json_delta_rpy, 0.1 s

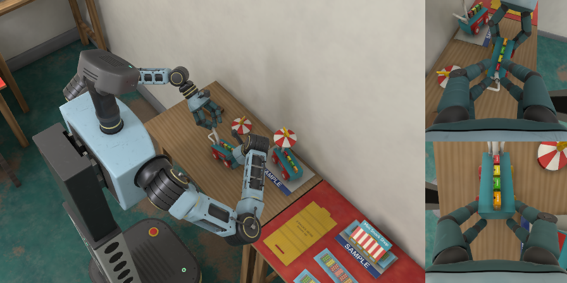R 447 -107 78, 1 44 -90, 100 -2 0, 49, tips 19 -31 130, 19 34 131, -19 27 131, -19 -25 130. L 454 38 143, 12 -78 -61, -97 -22 10, 13, tips 19 15 131, 19 -14 131, -19 -15 131, -19 15 131. Base. Camera -230 -840 1578, 35 46 -81, 78 -63 -2

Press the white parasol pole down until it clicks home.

{"right": {"grip": 0.30}, "left": {"grip": 0.03, "thumb": {"thumb_x": 0.0, "thumb_y": -1.3, "thumb_z": 0.0}, "index": {"index_x": 0.0, "index_y": 1.5, "index_z": 0.0}, "middle": {"middle_x": 0.0, "middle_y": 1.3, "middle_z": 0.0}, "ring": {"ring_x": 0.0, "ring_y": -1.3, "ring_z": 0.0}}}
